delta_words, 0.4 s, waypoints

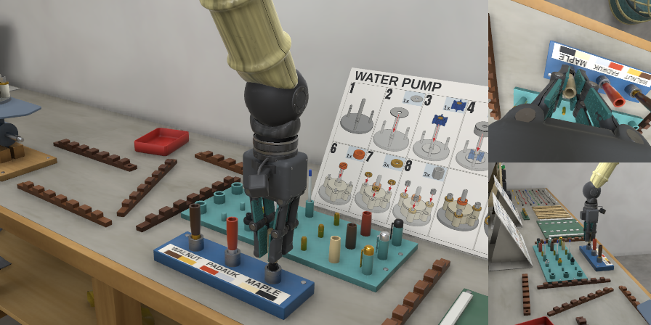R 44 423 742, 0 100 0, -79 0 61, 13. Base. Camera 509, 0 37 93, 100 0 0

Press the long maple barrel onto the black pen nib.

R down 13 near 1 close 13 B500500500
